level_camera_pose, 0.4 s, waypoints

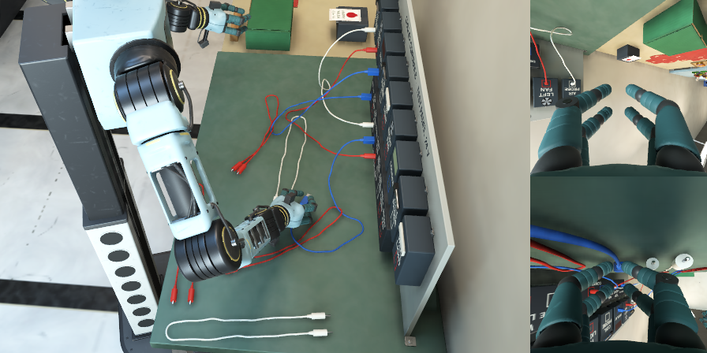R 93 1086 828, 47 53 71, -83 0 55, 10, tips 18 -15 130, 19 11 129, -19 15 130, -19 -14 130. L -73 885 1361, 78 38 51, -55 0 84, 18, tips 19 17 131, 19 -17 131, -19 -17 131, -19 17 131. Base. Camera 1112, 0 76 65, 100 0 0
R523771457547553571417500555010t500500500i500500500m500500500r500500500 L482721590578538551445500584018t500500500i500500500m500500500r500500500 B500500500

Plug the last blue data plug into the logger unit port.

R523772457547553571417500555000t501506498i500492498m500487496r500513496 Lt500501500
